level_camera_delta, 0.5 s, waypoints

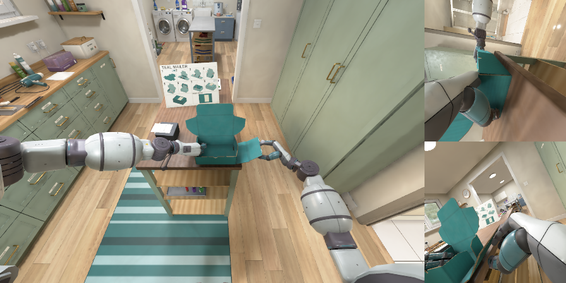R 245 650 534, -90 38 20, 9 -27 96, 27, tips 21 34 153, 29 81 154, 6 82 155. L -88 671 578, 15 65 74, -99 10 11, 5, tips 20 -49 152, 30 -74 153, 6 -75 154. Base. Head 0 47. Camera 1547, 0 73 68, 100 0 0

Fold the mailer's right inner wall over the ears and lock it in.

R488478508525487488501t500500500i501502501m500500500 L501509500503499501495t503489496i500507498m500505498 B500500500
